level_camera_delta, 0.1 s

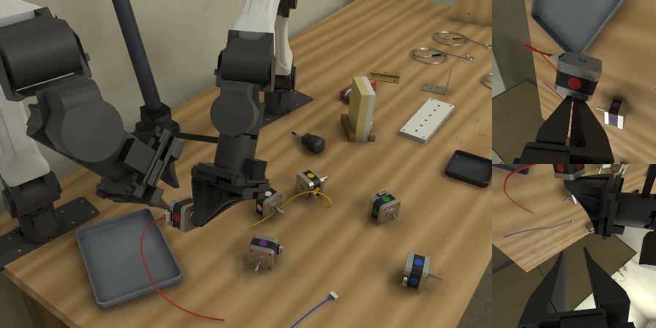R -103 435 513, 68 72 17, 36 -52 77, 28. L -72 553 593, -20 84 -50, 59 51 63, 4. Camera 651, 0 60 80, 100 0 0

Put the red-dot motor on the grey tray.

R468493488499515500499 L451515503517483503496
